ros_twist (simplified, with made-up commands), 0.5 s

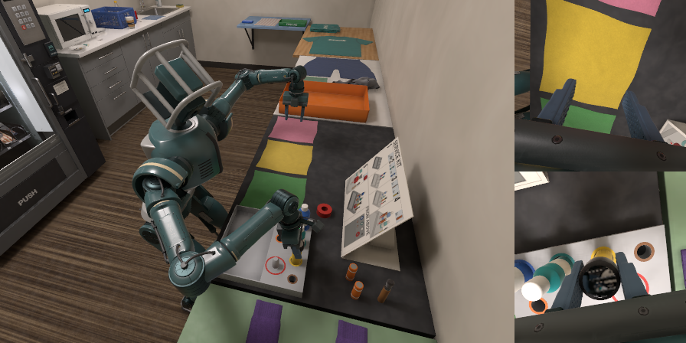R 494 -226 105, 26 1 -97, 1 -100 -1, 39. L 378 420 209, 0 -1 -100, 100 1 0, 60. Base. Camera 505 -765 863, -20 74 -64, 97 24 -2

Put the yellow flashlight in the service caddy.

right_twist: {linear: {x: 0.000, y: -0.001, z: -0.011}, angular: {x: 0.00, y: 0.00, z: 0.00}}
right_gripper: {position: 0.062}
left_twist: {linear: {x: 0.000, y: 0.000, z: 0.000}, angular: {x: 0.00, y: 0.00, z: 0.00}}
left_gripper: {position: 0.060}
cmd_vel: {linear: {x: 0.000, y: 0.000}, angular: {z: 0.000}}
